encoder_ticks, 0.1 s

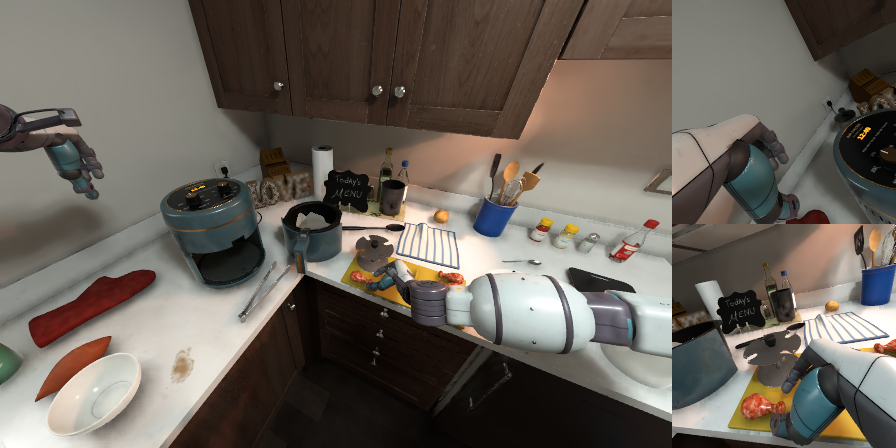R joints 78 57 -100 123 4 -56 146, 636 -130 957, 37 59 -72, 85 -53 -1, 20, tips 22 30 153, 23 86 154, 9 55 93. L joints 15 108 4 120 61 -66 73, 600 550 1329, 21 13 -97, -82 -51 -25, 49, tips 22 -23 153, 30 -93 154, 6 -93 154. Torso joints 552. Base. Head 0 36. Camera 139 0 1547, 81 0 -59, 0 -100 0
2938,2701,905,3447,2095,1410,3709,20,22,30,153,23,86,154,9,55,93,2218,3281,2092,3409,2746,1295,2874,49,22,-23,153,30,-93,154,6,-93,154,552,0,0,2048,2048,2457

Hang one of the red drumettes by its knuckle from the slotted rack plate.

2937,2682,894,3428,2081,1410,3724,20,21,30,153,22,86,155,9,54,93,2221,3280,2090,3409,2747,1294,2874,49,22,-23,153,30,-93,154,6,-93,155,552,0,0,2048,2048,2458
